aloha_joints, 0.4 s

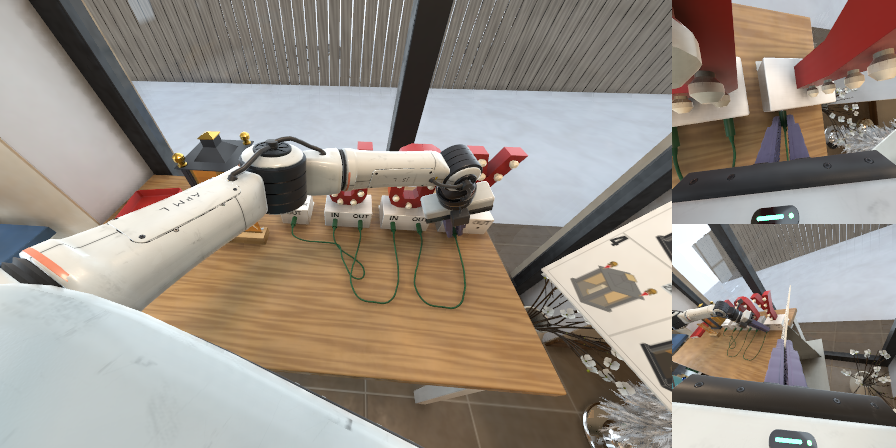R joints 86 90 -68 65 -40 87 -36, 461 -522 302, 54 68 -50, 47 -73 -49, 3. L joints 81 -3 -91 56 -107 59 -98, 611 -121 38, 34 -30 -89, 27 -87 40, 13. Torso joints 282. Base. Head 21 48. Camera 142 29 489, 62 24 -74, 37 -93 0
[1.411, -0.057, -1.580, 0.971, -1.866, 1.033, -1.702, 0.10, 1.498, 1.565, -1.195, 1.127, -0.691, 1.524, -0.621, 0.02, 0.282, 0.000, 0.000, 0.000, 0.375, 0.839]

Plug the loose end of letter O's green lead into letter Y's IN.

[1.408, -0.066, -1.579, 0.930, -1.873, 1.013, -1.728, 0.00, 1.498, 1.560, -1.195, 1.120, -0.691, 1.527, -0.618, 0.00, 0.282, 0.000, 0.000, 0.000, 0.375, 0.839]
